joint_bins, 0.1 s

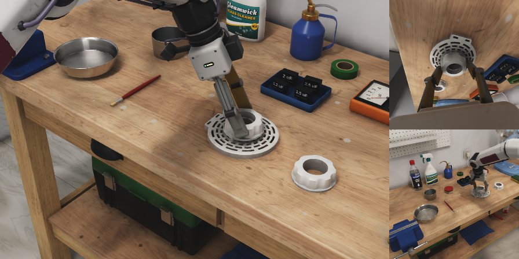R joints -6 58 61 -26 54 80, 738 -26 50, 20 -34 -92, 86 51 0, 72. Camera -15 -525 685, 62 51 -60, 63 -78 0

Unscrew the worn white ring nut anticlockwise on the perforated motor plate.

131 121 143 129 110 104 111
